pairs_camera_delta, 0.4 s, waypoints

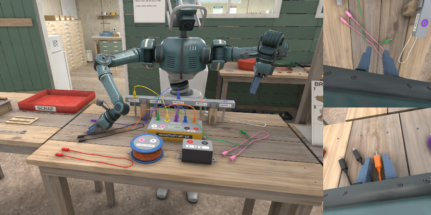R -364 116 1050, -81 53 23, 0 -40 91, 26. L 393 -78 885, -16 88 45, 31 -39 87, 26. Base. Camera 539, 0 -92 -40

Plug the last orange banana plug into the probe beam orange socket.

R: position x=+0 y=+1 z=+0 rotation rx=+0.1 ry=+0.0 rz=+0.0 grip=-26 | L: position x=+0 y=+0 z=+0 | base forward=+0 left=+0 turn_left=+0.0
